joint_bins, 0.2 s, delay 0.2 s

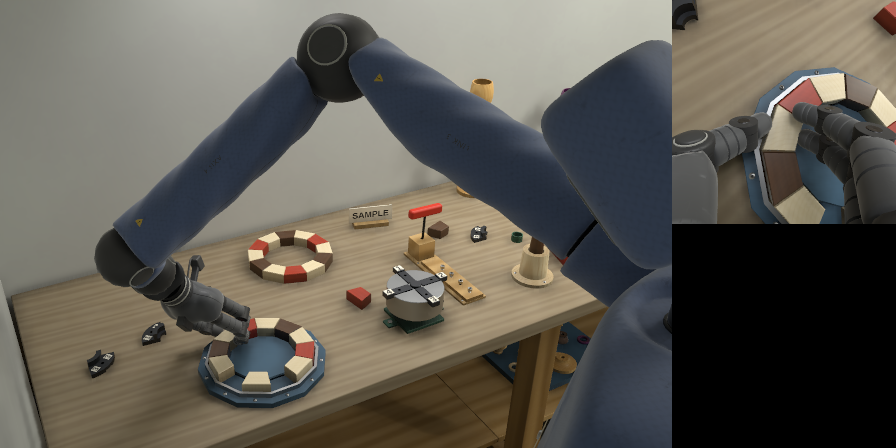R joints 114 0 -142 86 -76 17 -44, 844 -165 866, 5 -57 -82, -90 -38 21, 23, tips 0 -24 176, 15 18 176, -15 25 177. Torso joints 621. Base. Camera -27 530 1717, 57 -66 -49, -76 -65 0

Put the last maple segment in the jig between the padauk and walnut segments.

129 128 128 128 128 128 128 44 128 124 128 128 129 128 128 132 129 128 128 128 128
